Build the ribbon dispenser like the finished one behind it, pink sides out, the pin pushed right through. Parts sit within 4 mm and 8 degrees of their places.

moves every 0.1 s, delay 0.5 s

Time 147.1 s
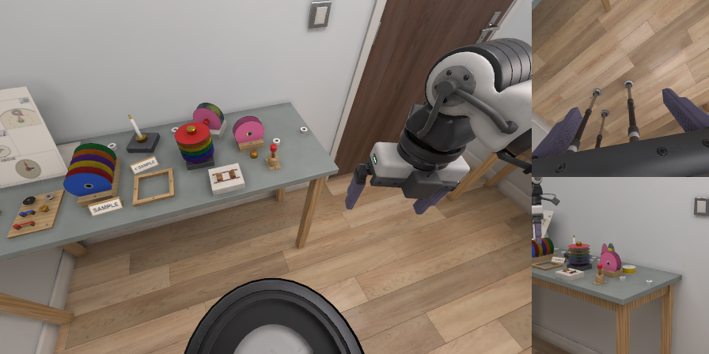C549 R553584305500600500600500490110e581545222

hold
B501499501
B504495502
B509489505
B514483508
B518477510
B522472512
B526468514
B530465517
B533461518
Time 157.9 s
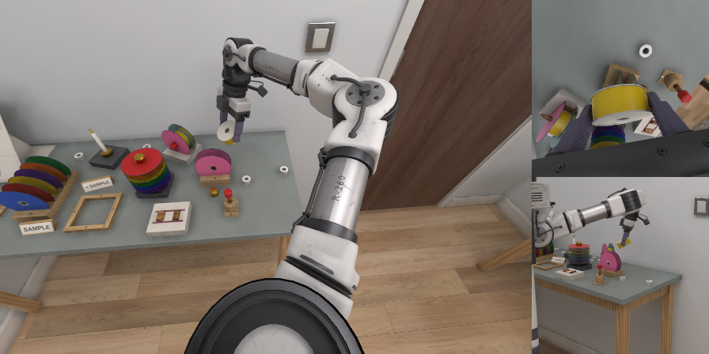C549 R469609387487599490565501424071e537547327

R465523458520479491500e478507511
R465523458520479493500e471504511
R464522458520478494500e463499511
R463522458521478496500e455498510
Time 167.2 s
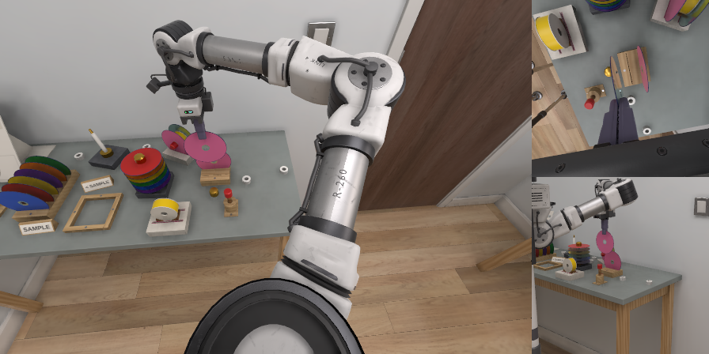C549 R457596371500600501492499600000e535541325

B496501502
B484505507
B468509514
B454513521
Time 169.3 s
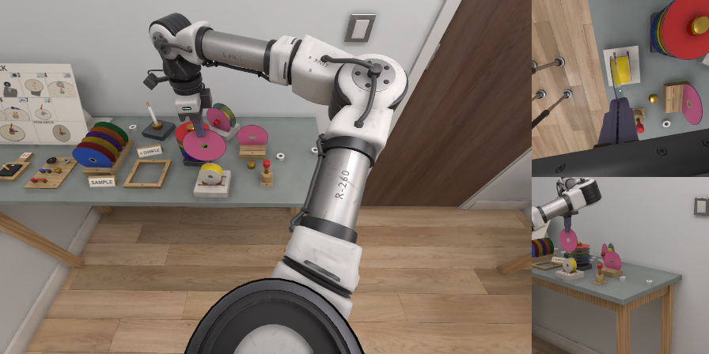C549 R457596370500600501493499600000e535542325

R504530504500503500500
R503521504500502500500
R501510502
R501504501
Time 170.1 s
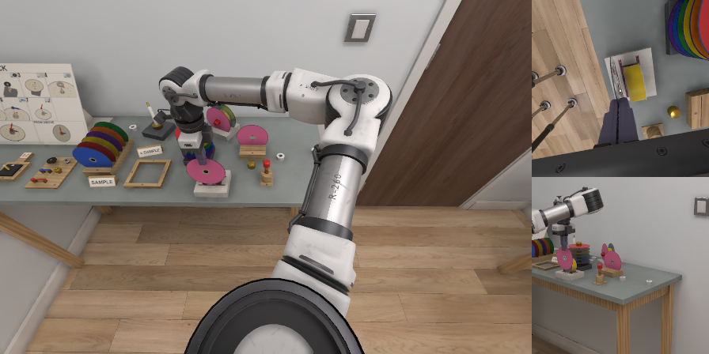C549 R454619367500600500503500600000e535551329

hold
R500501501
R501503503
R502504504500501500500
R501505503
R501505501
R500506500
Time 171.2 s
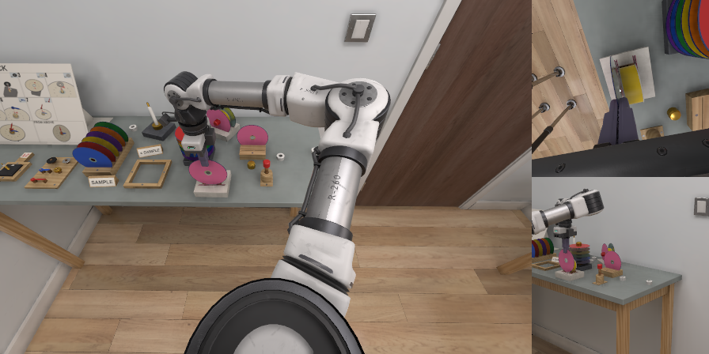C549 R455622368500600500504500600000e535552329

R500506500
R500506500
R500505500
R500504500
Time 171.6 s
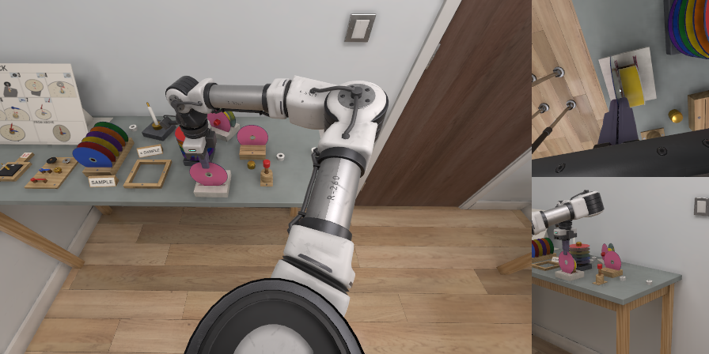C549 R455624368500600500504500600000e535554329

hold
hold
hold
R500500500500500500516
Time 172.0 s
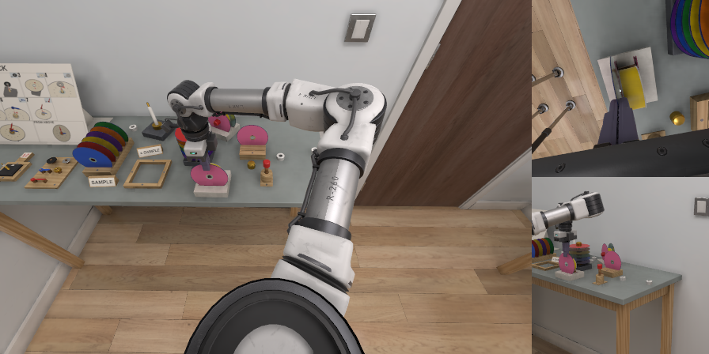C549 R455627369500600500504500600000e535555330

hold
hold
hold
hold
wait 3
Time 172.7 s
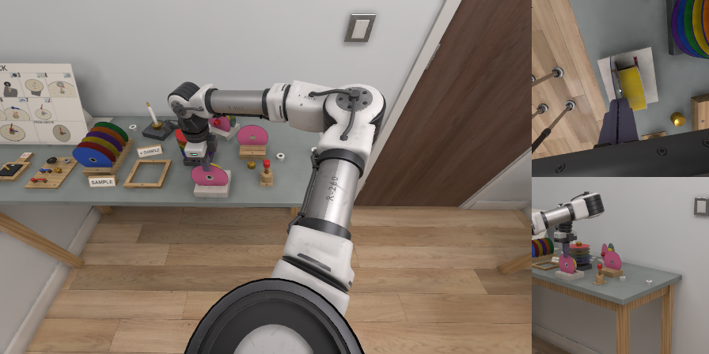C549 R455627369500600500504500600001e535555330

R500488500
R500476501
R503468506
R509470512e502492497
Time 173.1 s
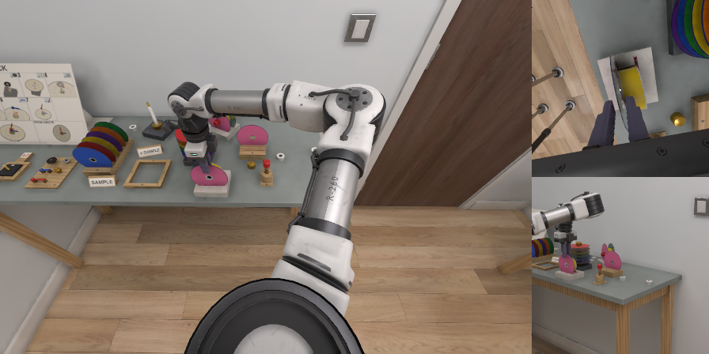C549 R455627369500600500504500600016e535555330

R519479527
R527489540500499500503
R534497551
R537501555
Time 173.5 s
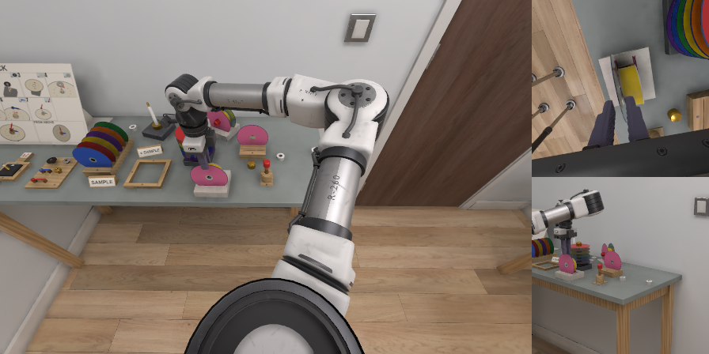C549 R456618370500600500504500600016e535551329

R539504556
R538504556
R535503552
R530503546501499499500
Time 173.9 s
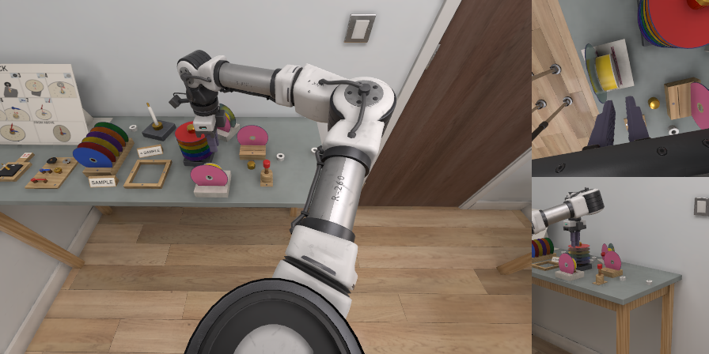C549 R468614386500600500503500600016e537552328

R522502534
R515501522
R507500511
hold
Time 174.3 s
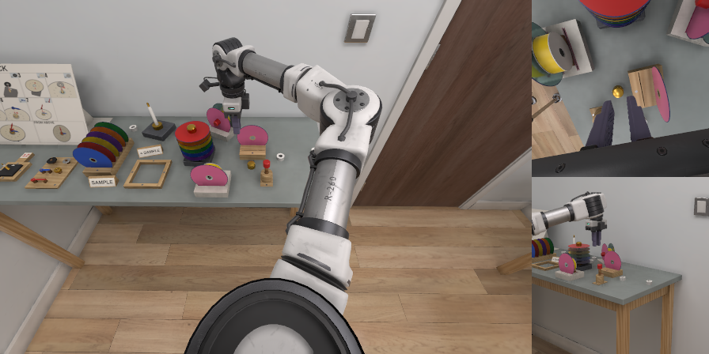C549 R481615405499600499503501600019e532557331

R500501501
hold
hold
hold
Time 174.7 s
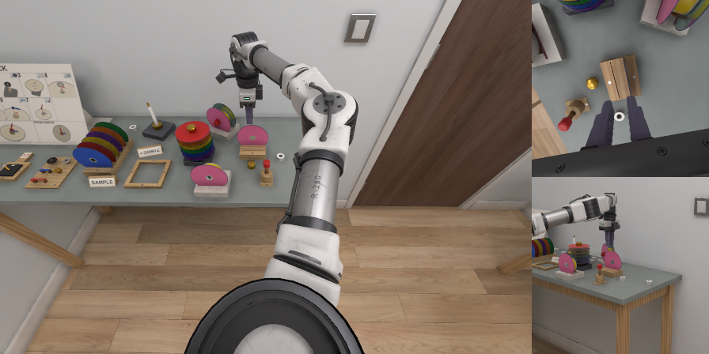C549 R488615415500600500502500600019e527559334

R500507504
R501515507
R501523508
R501524505501500500500
R500521503
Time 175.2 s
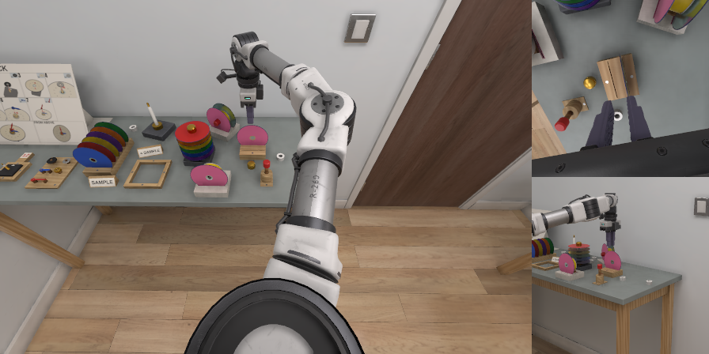C549 R488616415500600500502500600019e527559334

R500516501
R500509500
R500503500
hold
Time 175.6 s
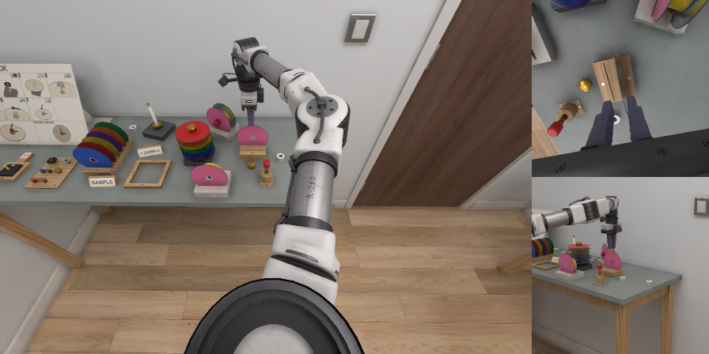C549 R488623418500600500502500600019e525564335

R500500500500500500481
hold
hold
hold
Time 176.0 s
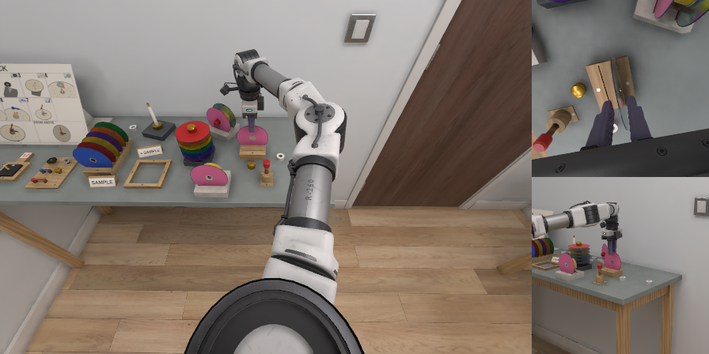C549 R489628418500600501502499600019e525566335

hold
hold
hold
hold
R500489500
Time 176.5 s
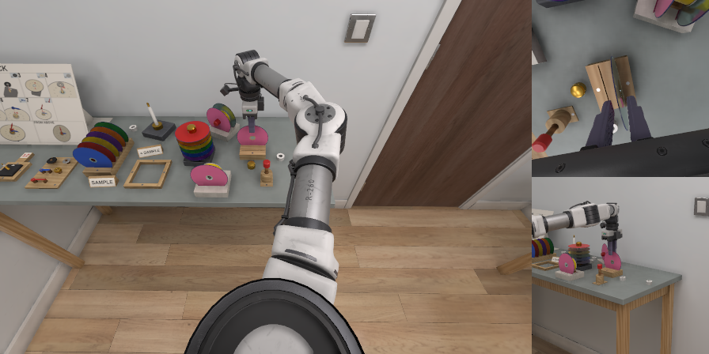C549 R489628418500600501502499600008e525566335

R499477499
R499467499500497500500
R498467497500492500500
R495473495499479500500
R492480491499466500500
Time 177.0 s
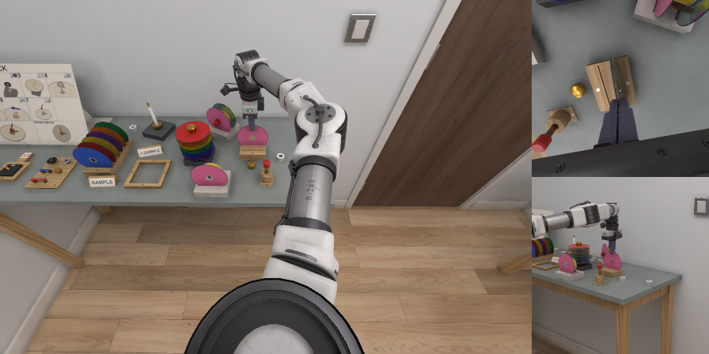C549 R489627418500600501502499600000e525565335

R490484488500456500500
R490484487500452500500
R489485486500450500500
R488485487499449500500
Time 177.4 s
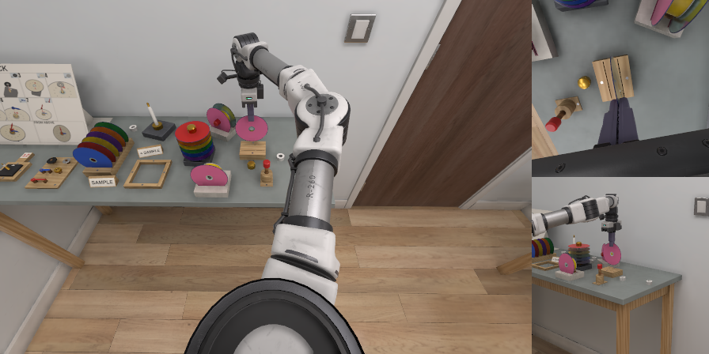C549 R488614417500600501489499599000e525559334

R489485487500448499500
R489485487500448499500
R489485486500449500500
R488485486499449500500
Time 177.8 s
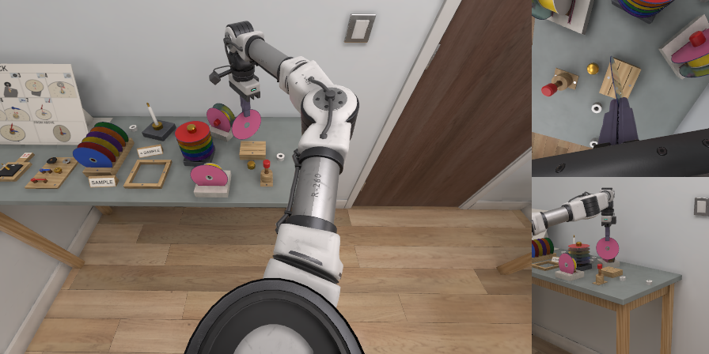C549 R483608412499600501431499573000e527556333

R489485486499449500500
R488485487500448500500
R488486486500448500500
R488488485500449500500
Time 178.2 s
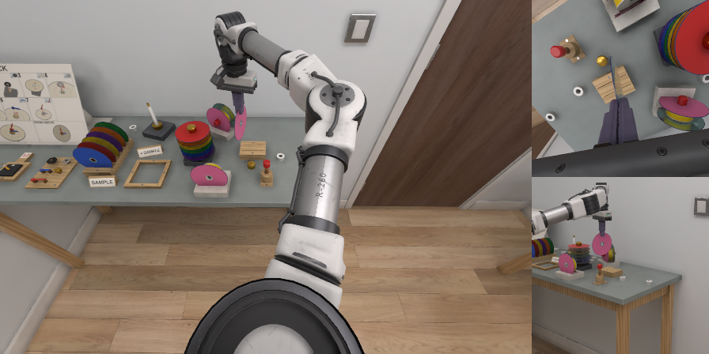C549 R479602407500600501400500509000e528554332

R486492484500449499500
R485496482500450499500
R483504481500455500500
R483513480500463500500
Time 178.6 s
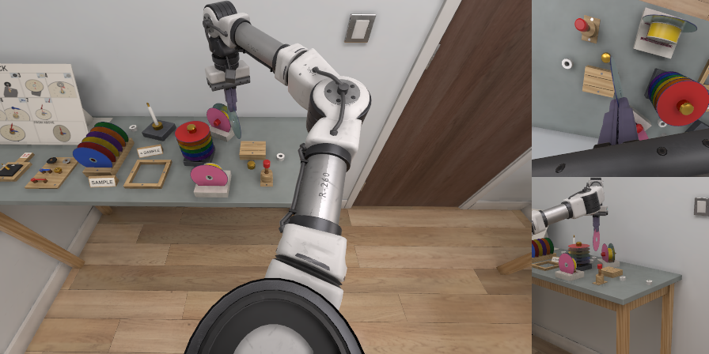C549 R474596401499600500419500441000e529552331

R483523481500476500500
R484530482499488500500
R486533483
R487533484e504518502
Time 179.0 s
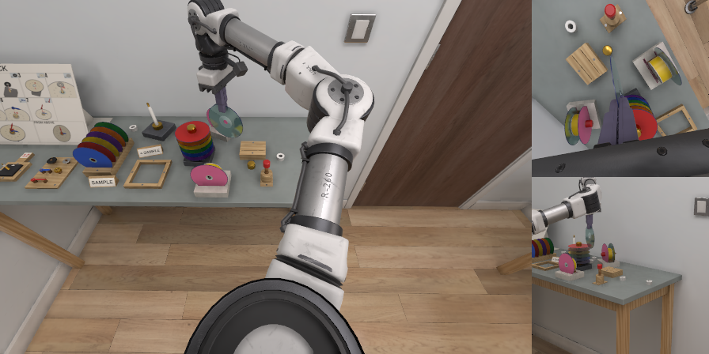C549 R467595393500600500481500402000e530552331

R488533484e504520502
R488533485500500500500e502517502
R489527488e500513502
R492519492
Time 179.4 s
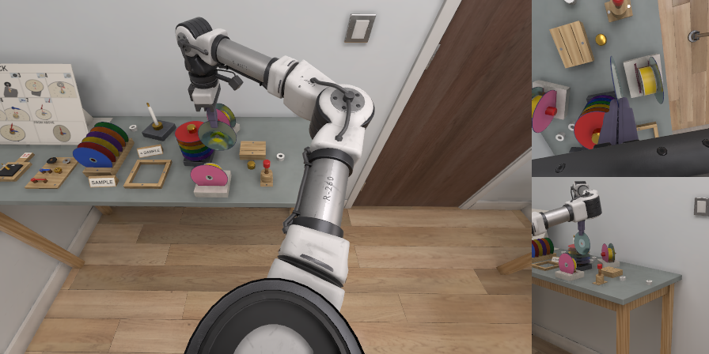C549 R461605387500600500497500400000e531558332

R496510495
hold
hold
hold
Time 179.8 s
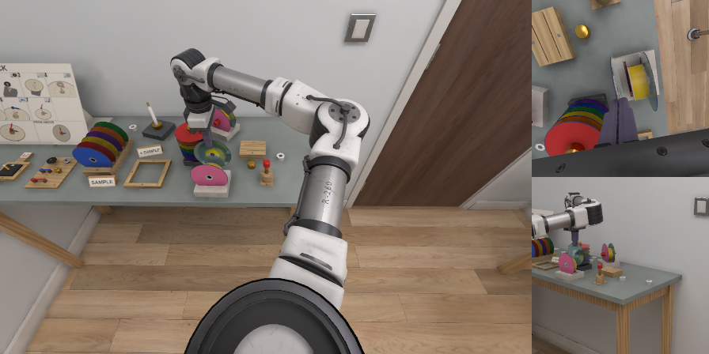C549 R456617381500600500497500400000e532564333

hold
hold
R500499501
hold
hold
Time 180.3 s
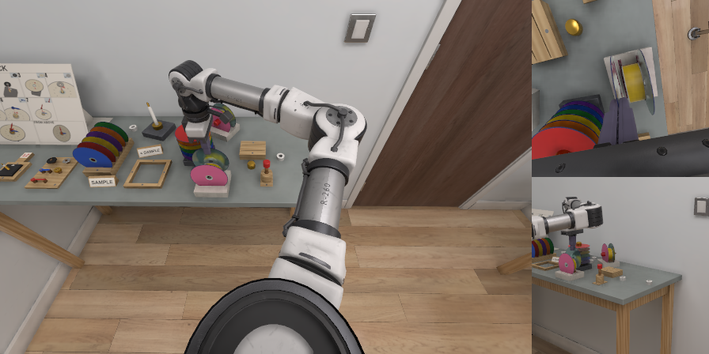C549 R455620380500600500497500400000e532566333

hold
R500500499
R500500497
R499500495
R499501495
R499503496
R500506498
R500507499
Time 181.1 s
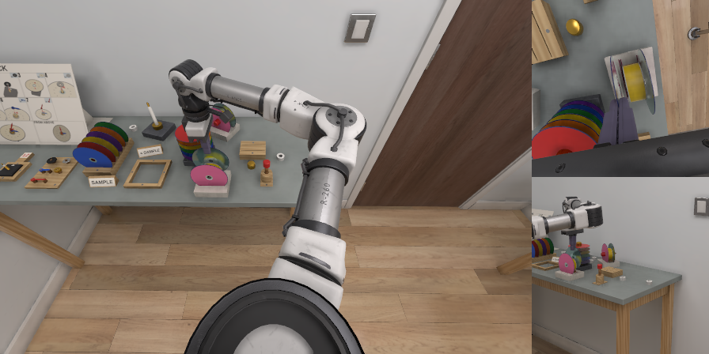C549 R455620380500600500497500400000e532565333

R500506500
R500506500
R500506500
R500507500
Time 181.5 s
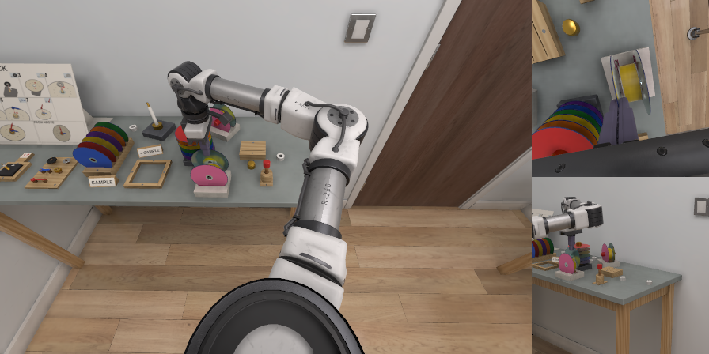C549 R455620378500600500497500400000e532566333

R500506500
R500506500
R500504500
hold
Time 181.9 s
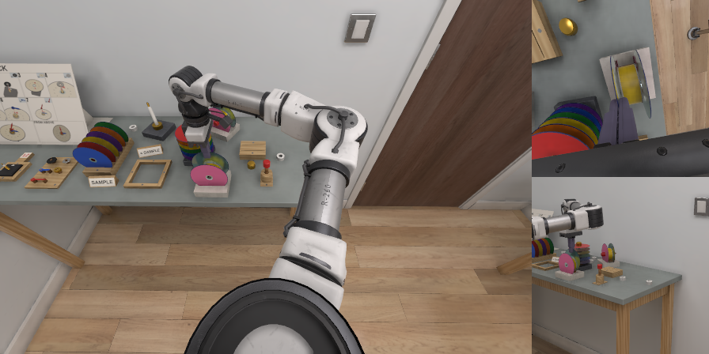C549 R455623378500600500497500400000e532567333

hold
hold
R499500500501500500516
hold
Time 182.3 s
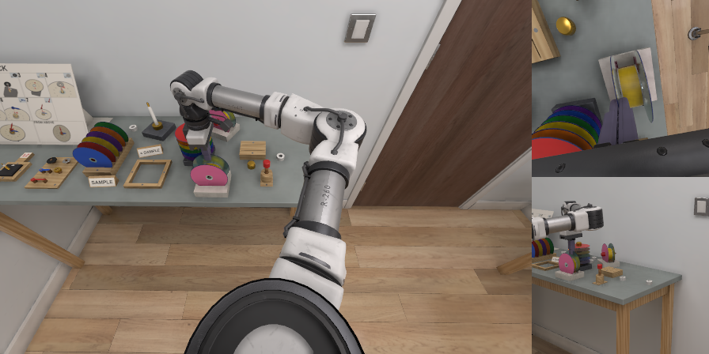C549 R455626378500600500497500400000e532568333

R500500500
hold
hold
hold
hold
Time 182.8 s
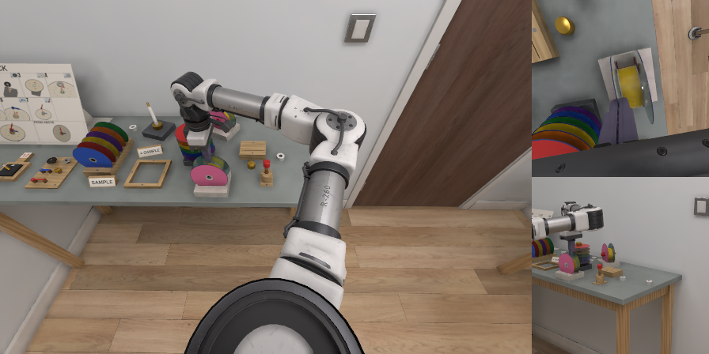C549 R455626378500600501497501400000e533568333

hold
R500491500
R501482500500500501500
R505480501500500503500
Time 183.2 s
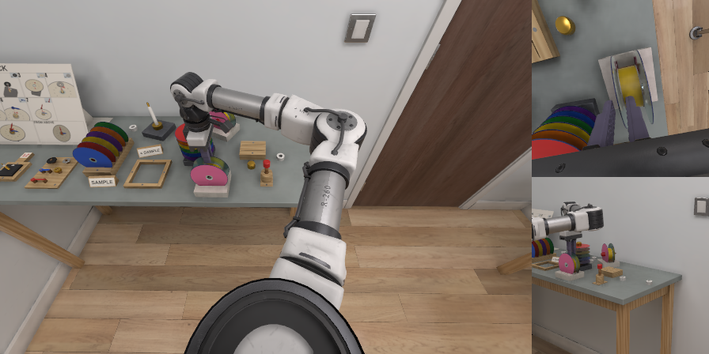C549 R455626378500600501497501400016e533568333

R512485501500499506507
R525494503500498513500
R537502504499498520513
R547507504499498524500
R550508505499498526506
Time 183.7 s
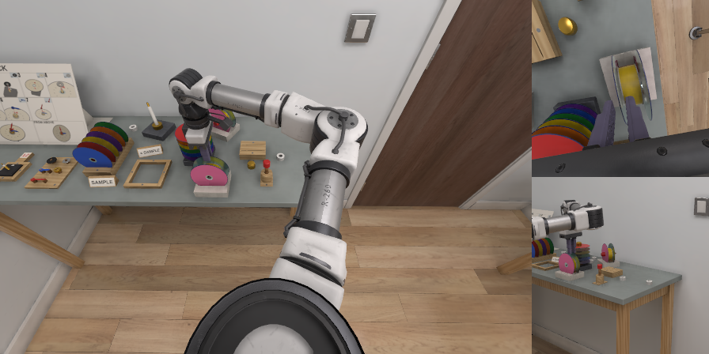C549 R456621378499600501497501400016e534566332

R552507505500497527500
R553507505499497527507
R553506505499498527500
R551505505498498526504
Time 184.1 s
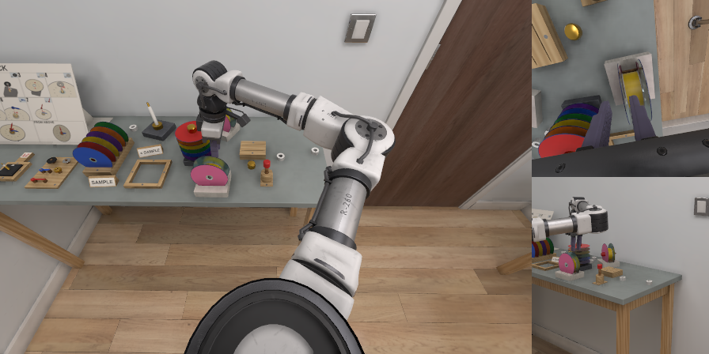C549 R469620379475597500499500400029e552575323

R546504504499498523500
R538503503499497520500
R528503502499498514500
R518502502499499509500
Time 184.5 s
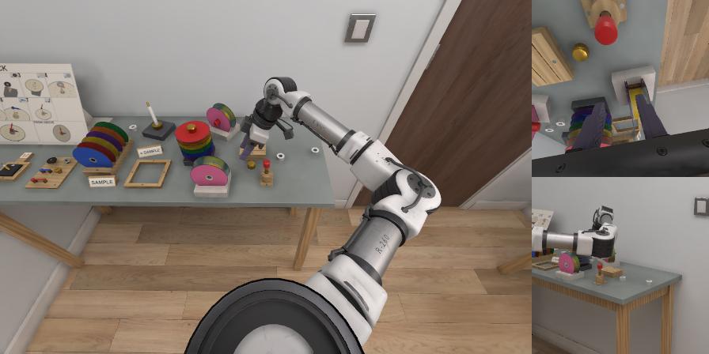C549 R488622381445583499503500400042e569594306

R509500501
R503500500500500502500
hold
hold
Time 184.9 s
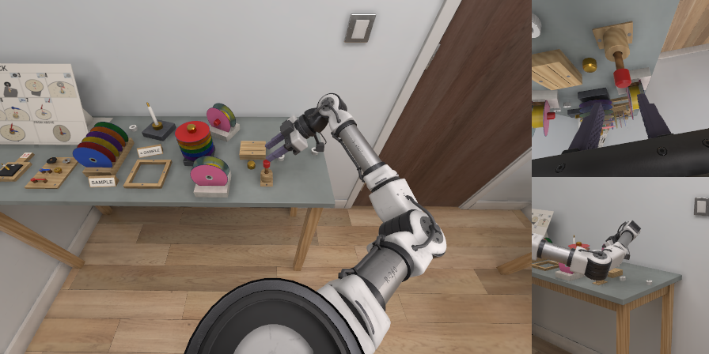C549 R506624382420560496506500400046e570605298

hold
hold
hold
R499500500
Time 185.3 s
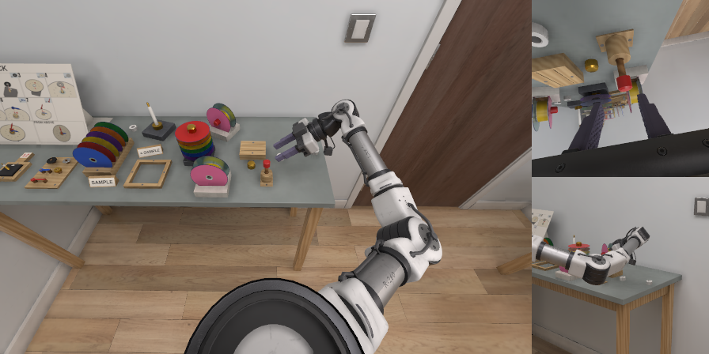C549 R509624382418557496506500400046e570607298

hold
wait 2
R495506497500500500496
R490513494500500500494
R484517493
